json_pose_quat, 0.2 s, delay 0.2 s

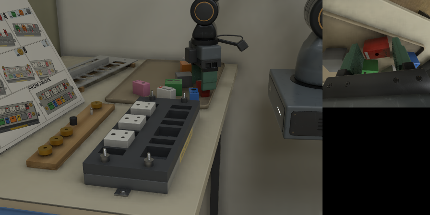R 359 -14 39, 0 0 -100, -40 92 1, 56. Base. Camera 345 1098 381, 11 -93 -35, -99 -11 -1
{"arm": {"position": [0.359, -0.014, 0.039], "rotation": [0.002, 0.202, -0.979, -0.002], "gripper": 0.056}, "base": [0.000, 0.000, 0.000]}

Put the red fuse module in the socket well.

{"arm": {"position": [0.359, -0.014, 0.040], "rotation": [0.002, 0.201, -0.980, -0.002], "gripper": 0.016}}
